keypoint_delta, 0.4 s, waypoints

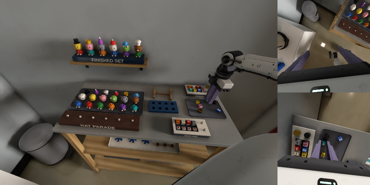R 408 494 481, 0 100 0, -1 0 -100, 23. L -475 206 156, 0 100 0, 88 0 48, 128. Base. Head -29 42. Camera 517, 0 67 74, 100 0 0

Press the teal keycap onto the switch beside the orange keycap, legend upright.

R499504500500499477500499523 L500500500 B500500500
